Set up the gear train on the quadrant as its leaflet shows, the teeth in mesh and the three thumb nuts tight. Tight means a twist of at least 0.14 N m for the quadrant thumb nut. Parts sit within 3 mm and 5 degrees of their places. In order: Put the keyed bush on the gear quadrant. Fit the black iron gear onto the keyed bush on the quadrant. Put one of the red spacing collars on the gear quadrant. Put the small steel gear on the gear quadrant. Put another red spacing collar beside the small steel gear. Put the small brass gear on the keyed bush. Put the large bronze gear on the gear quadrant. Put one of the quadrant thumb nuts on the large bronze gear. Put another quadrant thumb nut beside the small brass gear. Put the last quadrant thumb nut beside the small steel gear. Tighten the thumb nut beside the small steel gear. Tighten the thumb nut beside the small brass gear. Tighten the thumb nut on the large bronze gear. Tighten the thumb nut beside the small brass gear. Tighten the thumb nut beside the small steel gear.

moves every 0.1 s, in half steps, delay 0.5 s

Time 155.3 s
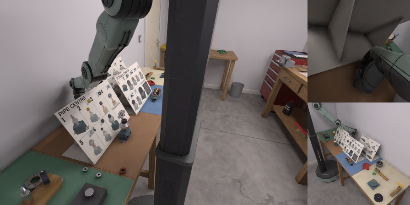C530 R400662463501600505537504407007t522537628i524573631m508553579r487550571e435564432

R460440498501542508500
R462438492502540510500
R469436488504538511500
R474436484504536514500
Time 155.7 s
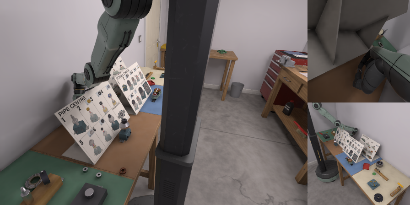C530 R394653464499600504514504401008t522537628i524573631m508554576r487551568e439567431

R482434480504534514500
R489432478504532514500
R495430475506528515500
R499428473506526515500
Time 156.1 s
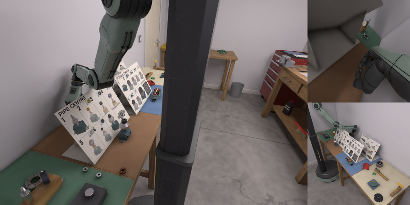C530 R385640464495600507483506402008t522537628i524573631m508554576r487552567e445574425

R503424471507526513500
R508422471509526515500
R511420468510526516500
R514418467510526516500
